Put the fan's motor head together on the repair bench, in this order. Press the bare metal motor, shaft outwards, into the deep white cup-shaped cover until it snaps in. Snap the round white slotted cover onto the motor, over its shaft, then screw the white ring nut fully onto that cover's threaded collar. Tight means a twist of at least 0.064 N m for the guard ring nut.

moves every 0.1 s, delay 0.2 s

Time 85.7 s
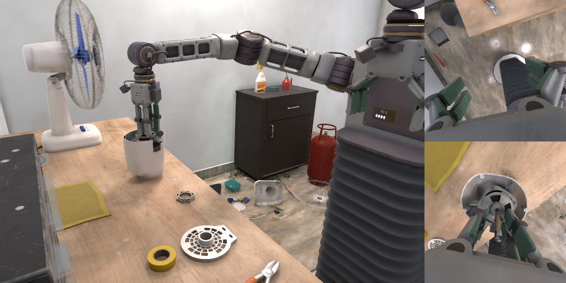C520 R445576484500600499547500588032e532515538 L580540388500600500449500586112e662505334

hold
R502489500
R502478500
R503464499
R504457497501500500540
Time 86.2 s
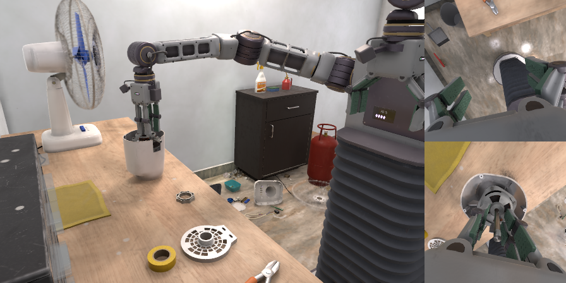C520 R445575484500600499547500588032e532515538 L580540388500600500449500586112e662505334

R508456485501500500540
R514466472500501500540
R519484460500501500533e501490476
R523502455
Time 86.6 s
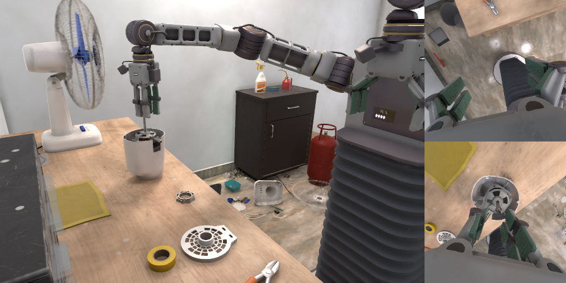C520 R446559482500600500547500588042e533510535 L580540388500600500449500586112e662505334

R525516454
R526522456
R526524459
R526524459
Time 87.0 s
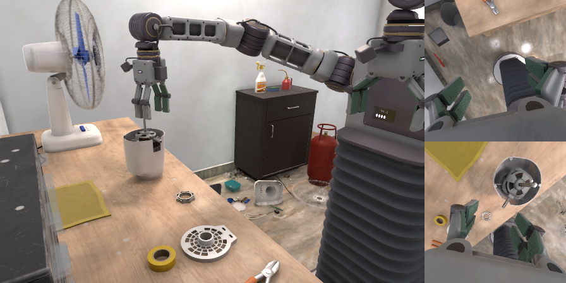C520 R455558463500600500548500588075e533507528 L580540388500600500449500586112e662505333

R526525459
R526525458
R525525459500501500500
R526525458e501508469
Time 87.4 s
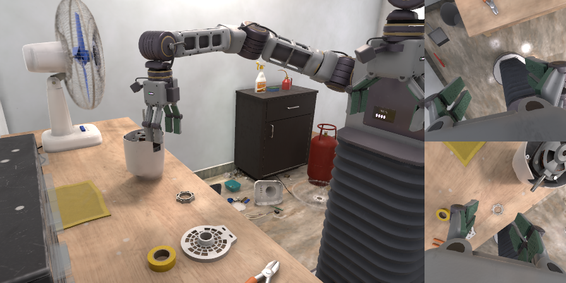C520 R465569445500600500548500588075e532509522 L580540388500600500449500586112e662505334

R526525459e502508468
R526524459
R525525459
R525525459
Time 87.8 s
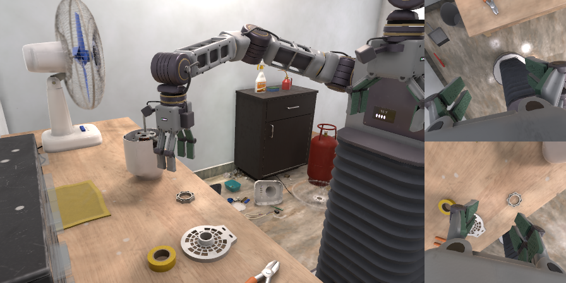C520 R476581427500600500548500587075e533512511 L580540388500600500449500586112e662505334

R525525460
R525525461
R522526465499501501500
R518527472
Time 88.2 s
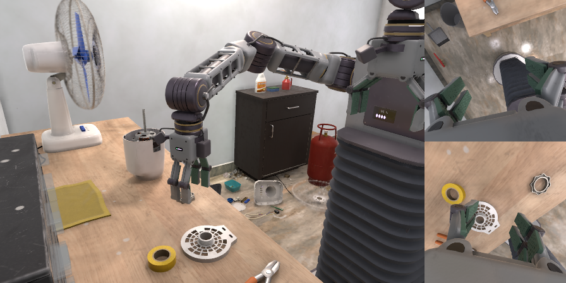C520 R486592409500600501548499587075e534517497 L580540388500600500449500586112e662505334

R511522484
R505516494
R501508500
R501504502
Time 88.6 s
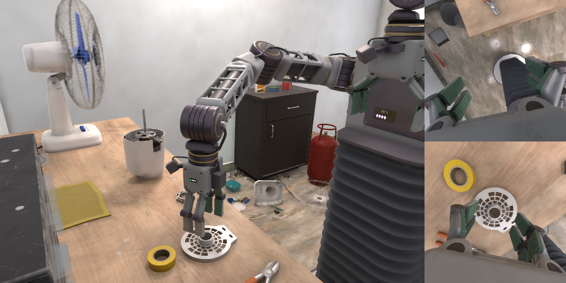C520 R493604397500600500549500587075e537524486 L580540388500600500449500586112e662505334

hold
hold
hold
hold
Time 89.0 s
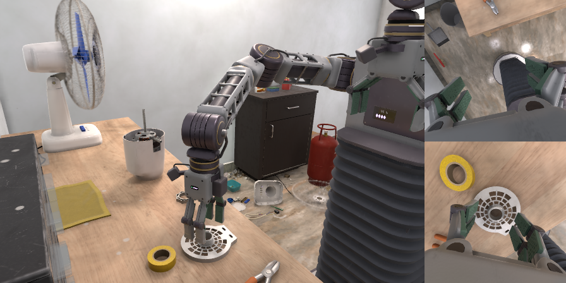C520 R493606396500600500549500587075e537526485 L580540388500600500449500586112e662505334

hold
R499498503
hold
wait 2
R502504502500500500475
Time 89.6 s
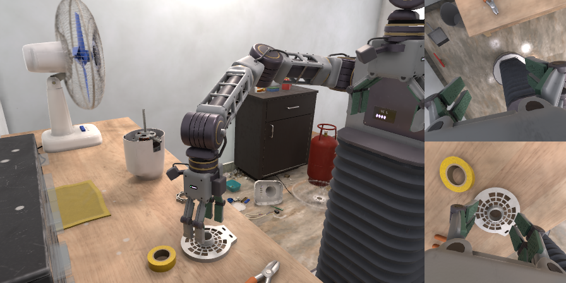C520 R493606396500600500549500587075e537526486 L580540388500600500449500586112e662505333

R503509502
R503512503
R501510502
R501509502
R501507501
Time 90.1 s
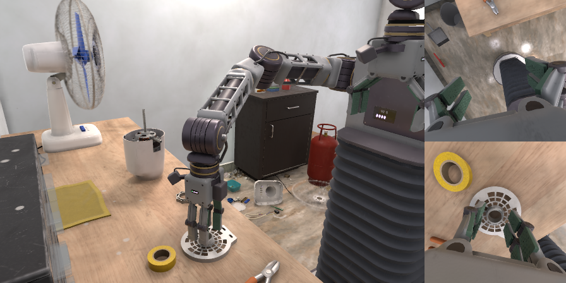C520 R494610397500600500549500587050e537527486 L580540388500600500449500586112e662505334

R501504501
R500501501
hold
hold
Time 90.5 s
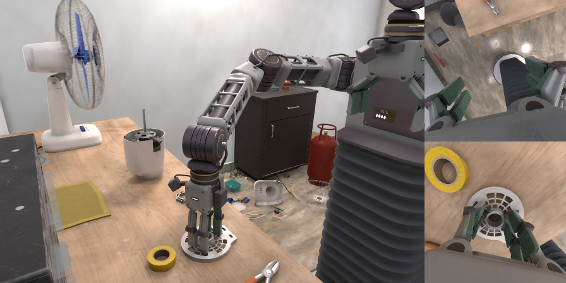C520 R493614397500600500549500587050e537529485 L580540388500600500449500586112e662505334

R501498502500500500475
hold
hold
hold
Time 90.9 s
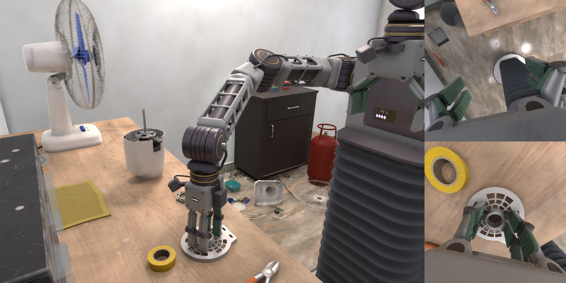C520 R493614397500600500549500587048e537529485 L580540388500600500449500586112e662505334

hold
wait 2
R501498501500500500490
hold
hold
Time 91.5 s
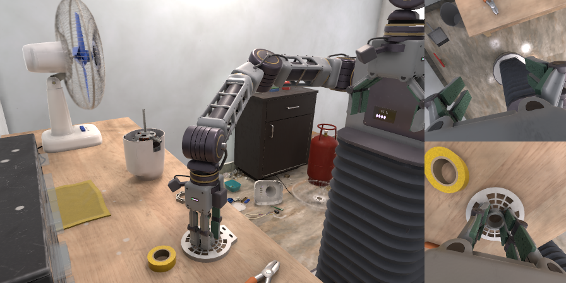C520 R493614397500600500549500587032e537529485 L580540388500600500449500586112e662505333

hold
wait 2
R501489502
R500478504500498500500
R496467510500490500500
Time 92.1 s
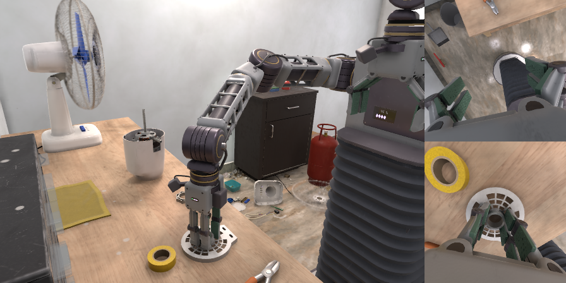C520 R493614397500600500549500587032e537529485 L580540388500600500449500586112e662505333

R492463518500481500500
R487465526499472500500
R484470531500467499500e494490522
R482474533500465499500e495491521
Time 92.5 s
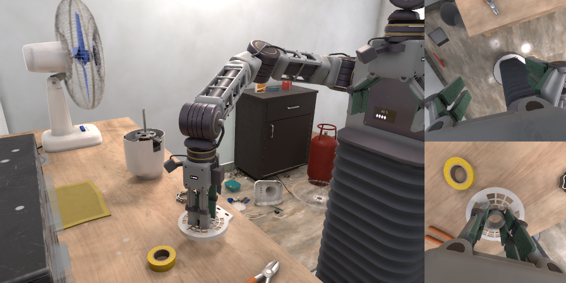C520 R491600401499600500531500595032e535523490 L580540388500600500449500586112e662505333

R482474532500464500500
R483474532500463500500
R484474532500464500500
R484474532500464500500
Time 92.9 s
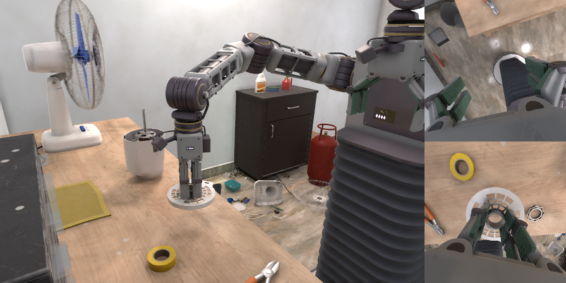C520 R483590415500600499479500598032e533518502 L580540388500600500449500586112e662505334

R483474532500464500500
R483474532501463500500
R483475532501464500500
R483474531500464501500
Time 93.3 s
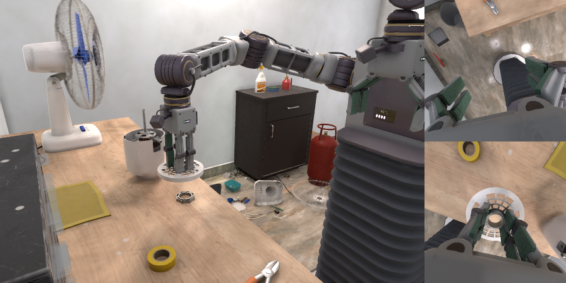C520 R475578430500600500428500569032e531515515 L580540388500600500449500586112e662505333

R484475530500465501500
R485475530500465500500
R485475530500465500500
R484475530500466500500
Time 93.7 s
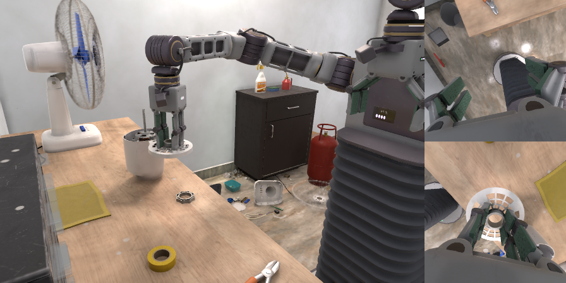C520 R468569441500600500405500530032e531514521 L580540388500600500449500586112e662505333

R484475530500466500500
R485477530500466500500
R485478529500466501500
R485480529501467501500
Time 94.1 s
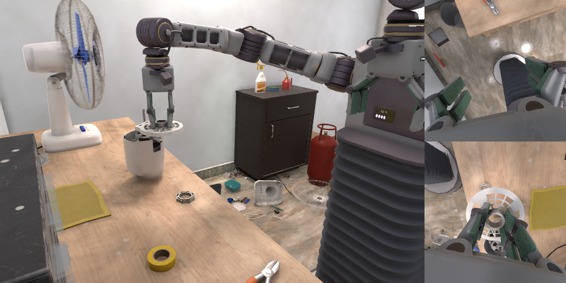C520 R461559454500600499402500480032e531513526 L580540388500600500449500586112e662505334

R485483530501467500500
R484487530500468500500
R483492531500468501500
R483495532500468501500
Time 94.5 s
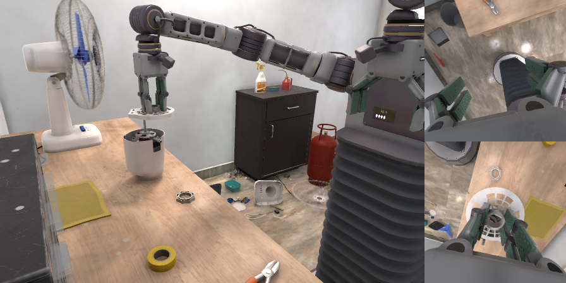C520 R454552466500600500423500437032e532512529 L580540388500600500449500586112e662505334

R484497532500469500500
R485498530500471500500
R489499522500478501500
R493499514501486501500
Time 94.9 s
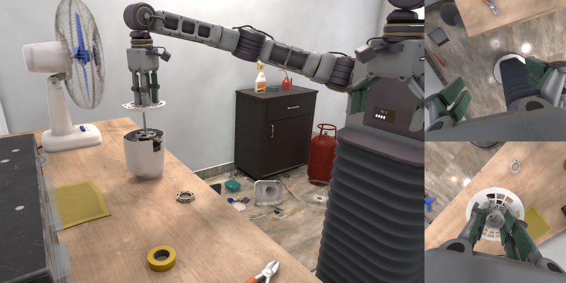C520 R446550480501600499459500409032e532513531 L580540388500600500449500586112e662505334

R498498507501492501500
R501498502
R502497501500499500500
hold
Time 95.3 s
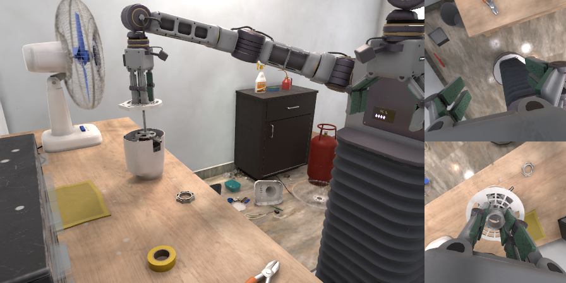C520 R443550485500600500477500403032e531514531 L580540388500600500449500586112e662505334

hold
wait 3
R504498499
hold
hold
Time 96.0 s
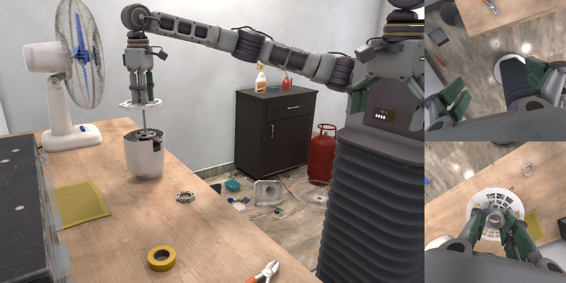C520 R443550485500600500477500403032e531514531 L580540388500600500449500586112e662505334

R503506500
R503516499
R502526500
R501531500
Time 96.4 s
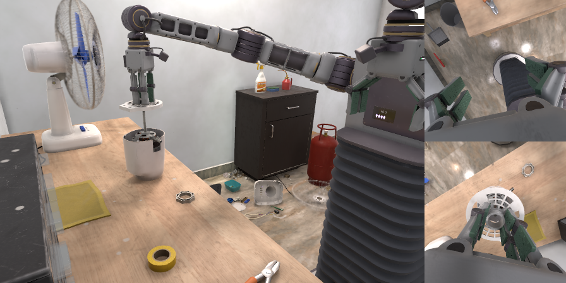C520 R443552485500600500477500403032e531514531 L580540388500600500449500586112e662505334

R502533500e498511504
R502530500
R502522501
R503515500
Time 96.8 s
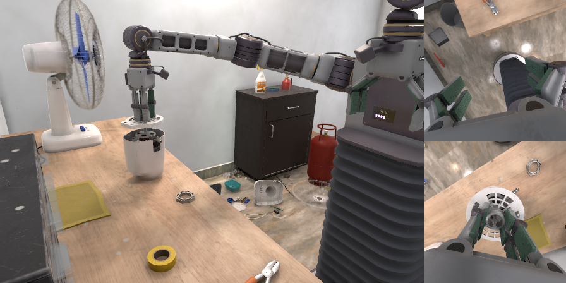C520 R443566485500600500477500403032e531519535 L580540388500600500449500586112e662505334

R503510499
R502508500
R501509500
R502511500
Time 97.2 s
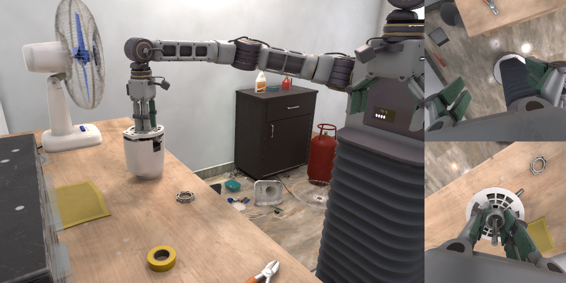C520 R443573485500600500477500403032e530521537 L580540388500600500449500586112e662505333

R502515500
R501520500
R501520500500500499500
R501520500
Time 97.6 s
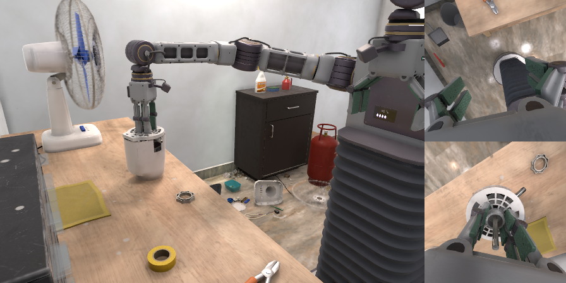C520 R443575485499600500477499403032e530522538 L581540388500600500449500586112e662505333

hold
R501520501
hold
hold
R501514501
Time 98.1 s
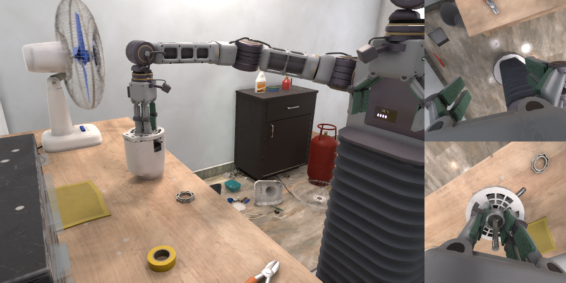C520 R443575485499600500477500403032e530523537 L581540388500600500449500586112e661505334

R501508501
R501503501
R502499501
R502497500
R502496500
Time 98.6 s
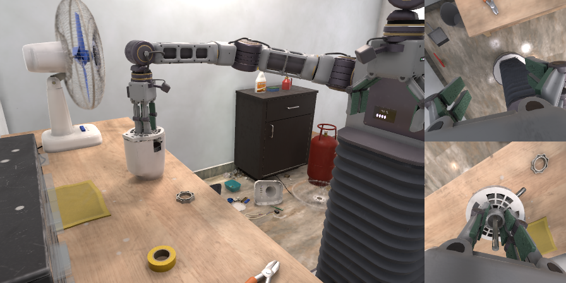C520 R443575485500600500477500403032e530523537 L580540388500600500449500586112e662505334

hold
hold
hold
R502497500
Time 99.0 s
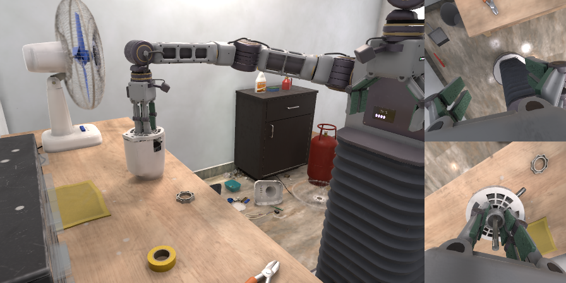C520 R443575485500600500477500403032e530522538 L580540388500600500449500586112e662505333

R502498500500500500520
hold
hold
hold
hold
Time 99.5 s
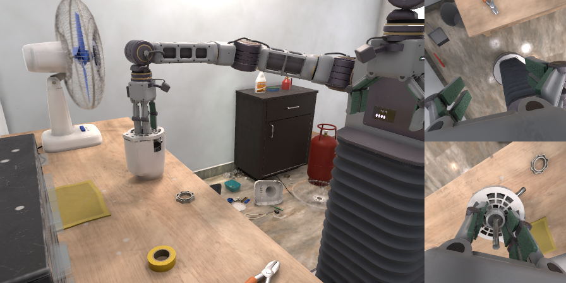C520 R443575485500600500477500403052e530522538 L580540388500600500449500586112e662505333

hold
hold
R502489500
R502478500
R503463499
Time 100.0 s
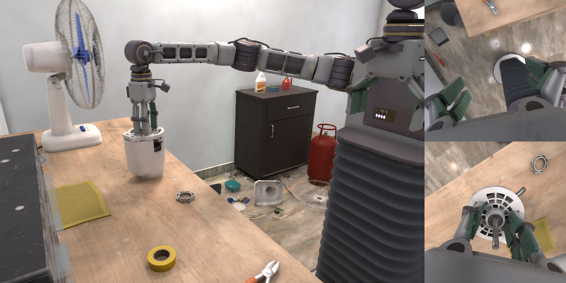C520 R443575485500600500477500403052e530522538 L580540388500600500449500586112e662505333

R506455497500500500523
R516459485
R527470472
R534488464e502491497
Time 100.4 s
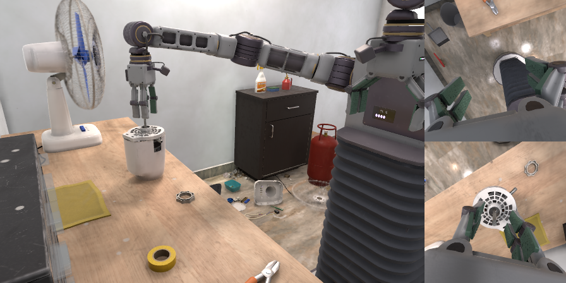C520 R444559484500600499477499403058e531518536 L580540388500600500449500586112e662505333

R537505461
R537519462500501500500
R534527465
R530536469
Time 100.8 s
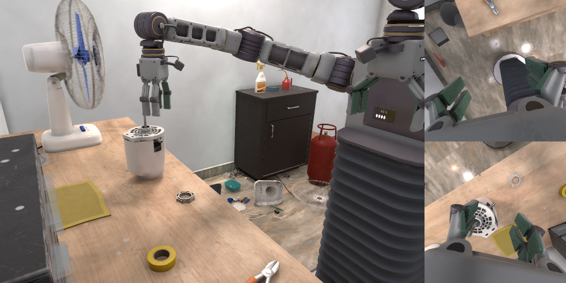C520 R458557469500600500477500403075e532514537 L580540388500600500449500586112e662505334

R526542474
R521548480
R516552484500500500500e496516494
R514554487e496516492
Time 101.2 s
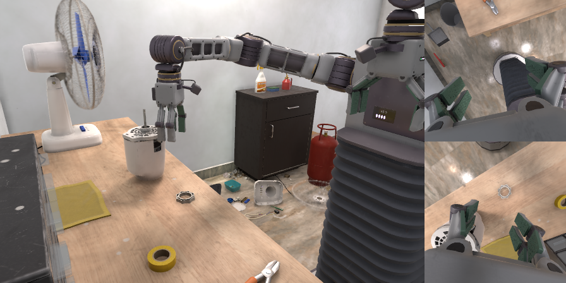C520 R469573456500600500476500403075e531518537 L580540388500600500449500586112e662505334

R513551488
R511548490
R509542491
R506531495
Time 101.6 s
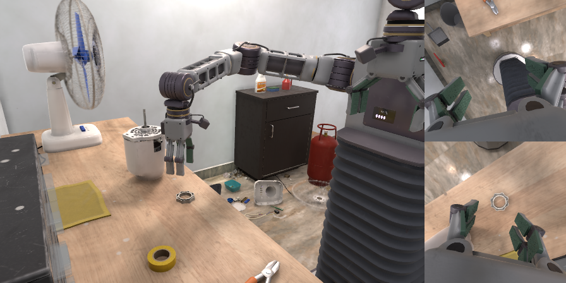C520 R475596450500600500476500403075e529525536 L580540388500600500449500586112e662505334

R503520498
R501509500
R502503501
R501499501
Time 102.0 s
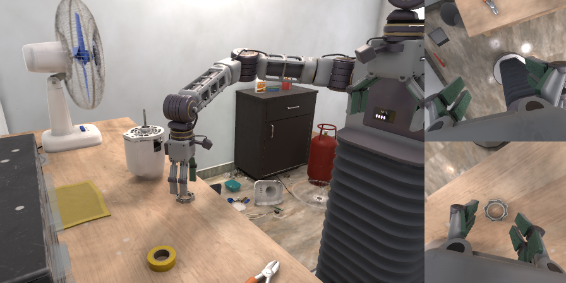C520 R477609448500600500476500403075e528531533 L580540388500600500449500586112e662505334

hold
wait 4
R500498501
hold
hold
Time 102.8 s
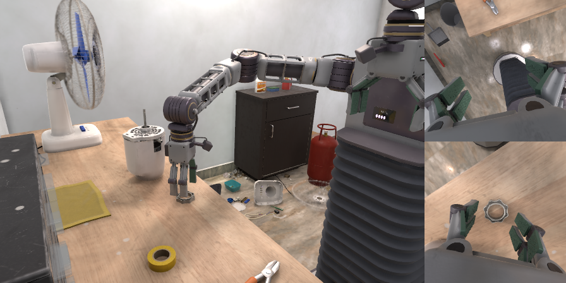C520 R476609448500600500476500403075e528531533 L580540388500600500449500586112e662505334

hold
R503504499500501500493
R504509499
R503512499
R502511500
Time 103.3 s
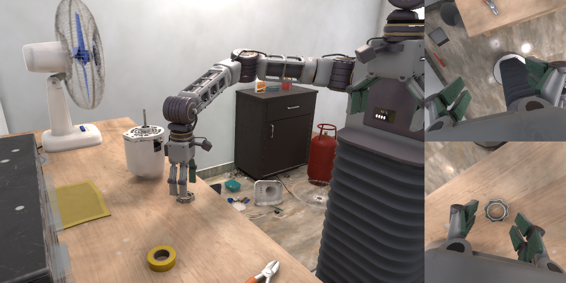C520 R477611448500600500476500403075e528532533 L580540388500600500449500586112e662505334

R501509500
R501507500
R501504500
hold
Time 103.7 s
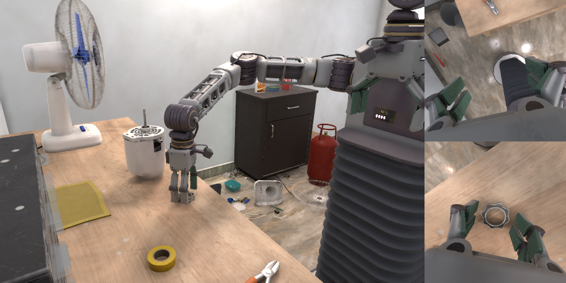C520 R477616448500600500475500403068e528534532 L580540388500600500449500586112e662505334

hold
R502498501500500500481
hold
hold
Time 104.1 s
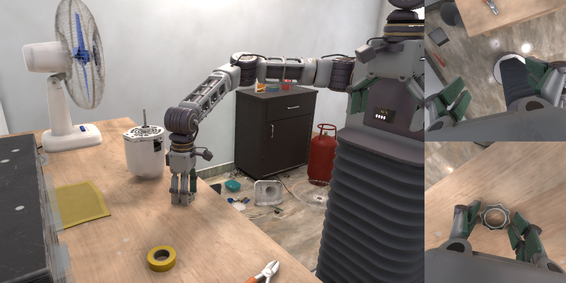C520 R477617448500600500476500403068e528534532 L580540388500600500449500586112e662505334

hold
hold
R501499500500500500493
hold
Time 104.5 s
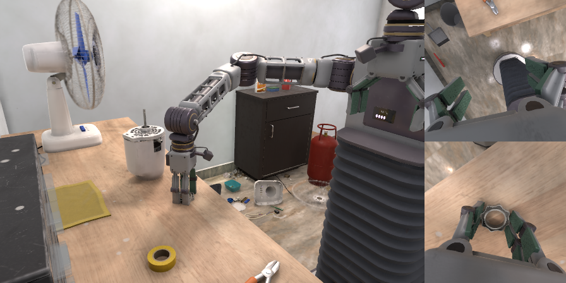C520 R477617448500600500475500403055e528534532 L580540388500600500449500586112e662505334

R501499500500500500504
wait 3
R501490501
R501480501
R500467501500499501500e501486500
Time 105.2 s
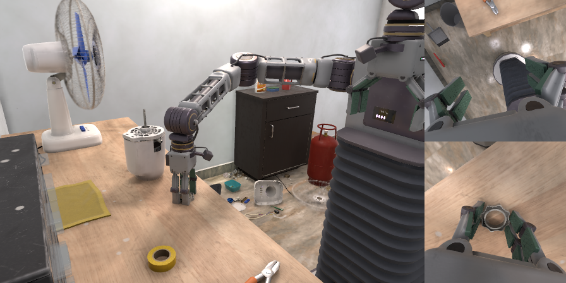C520 R477617448500600500475500403055e528534533 L580540388500600500449500586112e662505334

R499458503500497500500e502482501
R497450506500495500500
R495448508500493500500
R494448509500493500500
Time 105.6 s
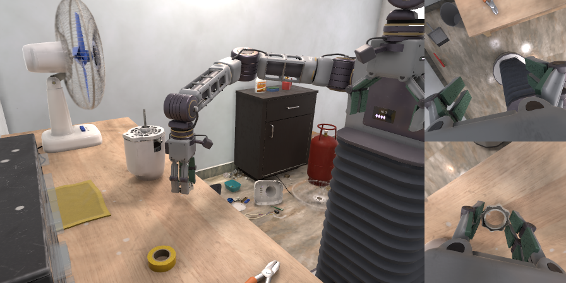C520 R476602449500600500478500402055e529527535 L580540388500600500449500586112e662505334

R493448509500493500500
R491447511500492500500
R488450514501492500500
R483456520501492500500
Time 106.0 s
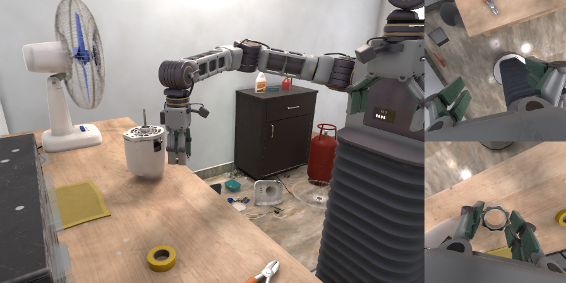C520 R474584452499600499487499401055e530522537 L580540388500600500449500586112e662505334

R478462526500492500500
R473468531500492500500e502490496
R470472533500493500500
R469476534500493500500
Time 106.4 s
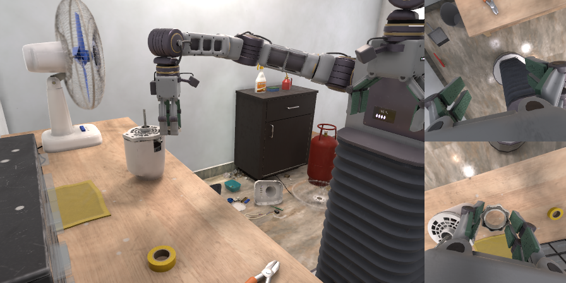C520 R466565460500600500500499400055e531517538 L580540388500600500449500586112e662505334

R469481535500492500500
R470488533501493501500
R473493529501494501500
R482497521501496501500
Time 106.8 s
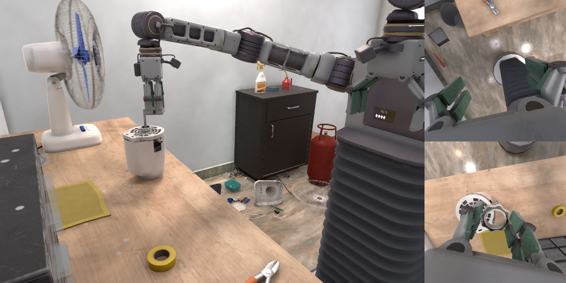C520 R452555475501600499511499401055e532514536 L580540388500600500449500586112e662505334

R489498514500497501500
R495499507
R499499503
hold
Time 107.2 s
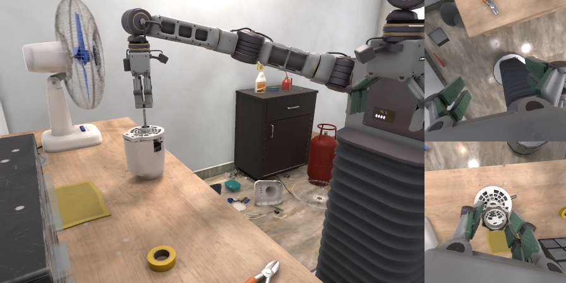C520 R443553484500600499518499402055e531515532 L580540388500600500449500586112e662505334

hold
hold
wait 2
R503498500
hold
